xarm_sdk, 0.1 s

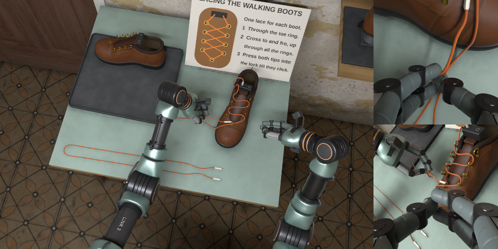R 652 -91 983, 28 74 -61, 68 -60 -42, 0, tips 0 -6 145, 12 3 146, -12 3 146. L 699 125 826, 22 -41 -89, -96 -26 -11, 0, tips 0 5 146, 12 -2 147, -12 -2 147. Base. Camera 150 20 2144, 35 11 -93, 31 -95 1
right.set_servo_cartesian([652.2, -91.2, 982.8, -145.3, -42.2, 23.5])
right.set_gripper_position(0)
right.move_thumb(0.0, -6.1, 144.8)
right.move_index(11.5, 3.2, 146.5)
right.move_middle(-11.5, 3.0, 145.8)
left.set_servo_cartesian([699.3, 125.0, 826.0, -172.6, -26.7, -78.1])
left.set_gripper_position(0)
left.move_thumb(0.0, 5.2, 145.9)
left.move_index(11.5, -1.8, 147.1)
left.move_middle(-11.5, -2.2, 147.0)
base.move(0.0, 0.0, 0.0)

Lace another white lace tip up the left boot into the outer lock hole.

right.set_servo_cartesian([652.3, -91.3, 982.6, -145.3, -42.2, 23.5])
right.move_thumb(0.0, -3.1, 143.7)
right.move_index(11.5, 1.0, 145.1)
right.move_middle(-11.5, 0.6, 145.0)
left.set_servo_cartesian([697.8, 124.9, 846.1, -168.6, -27.8, -79.9])
left.set_gripper_position(3)
left.move_thumb(0.0, -4.7, 141.0)
left.move_index(11.5, 6.1, 143.3)
left.move_middle(-11.5, 5.8, 143.4)
